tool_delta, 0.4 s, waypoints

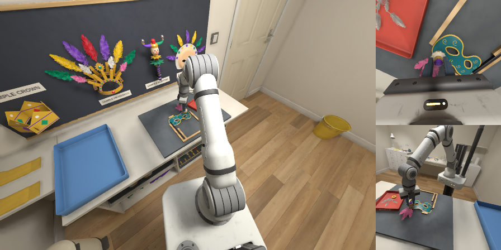R -25 639 694, 0 100 0, -19 0 -98, 25. Camera 708, 0 77 64, 100 0 0

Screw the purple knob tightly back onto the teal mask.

R500500500500500544489
